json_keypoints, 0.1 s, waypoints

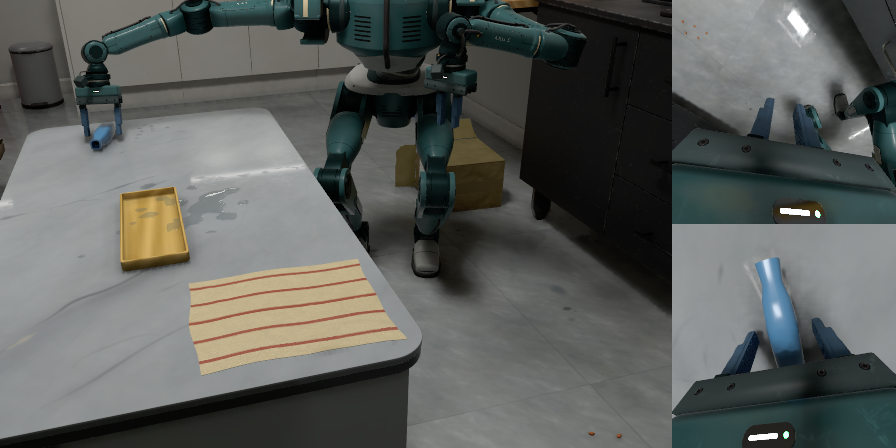R 302 -759 29, 25 6 -97, 21 -98 -1, 75. L 419 167 119, -1 0 -100, -57 -82 0, 28. Base. Camera 1914 140 589, -88 -14 -44, -15 99 -2
{"right": {"points": [272.1, -766.7, 144.9, 292.2, -713.1, 29.3, 312.4, -805.6, 28.7]}, "left": {"points": [420.0, 167.1, 239.2, 405.8, 147.3, 119.3, 433.0, 186.7, 119.1]}, "base": [0.0, 0.0, 0.000]}

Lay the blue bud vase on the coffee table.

{"right": {"points": [272.2, -766.5, 137.0, 292.3, -713.1, 21.3, 312.4, -805.6, 20.8]}, "left": {"points": [420.3, 166.8, 239.3, 406.0, 146.9, 119.4, 433.2, 186.4, 119.2]}, "base": [0.1, 0.5, -0.001]}
